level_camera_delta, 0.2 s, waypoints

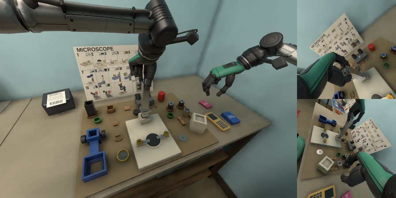R 293 257 400, 1 100 0, -97 1 23, 28, tips 15 25 124, 24 68 126, 6 68 125, -10 40 66, -21 39 60. L 0 211 364, 0 100 -1, 35 0 -94, 21, tips 15 -30 124, 24 -65 125, 7 -65 125, -10 -43 56, -22 -42 51. Base. Head -14 26. Camera 441, 3 61 79, 100 -5 0

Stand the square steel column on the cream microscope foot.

R500500500500500500501t500500500i500500500m500499500r500500500l500500500 L500504498502498501486t502479493i498511497m499511496r500500500l501501501 B500500500 E500500
